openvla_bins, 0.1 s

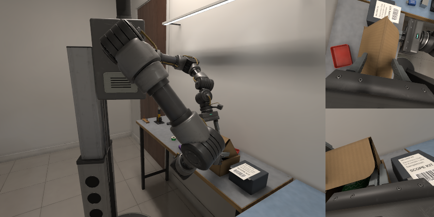R 314 223 846, 89 9 44, 40 30 -87, 2. L 268 140 920, 20 97 -14, -88 12 -46, 69. Base. Camera 543, 1 -97 -26

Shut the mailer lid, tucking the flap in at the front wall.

128 128 128 128 128 128 61 128 128 128 128 128 128 137 128 128 128
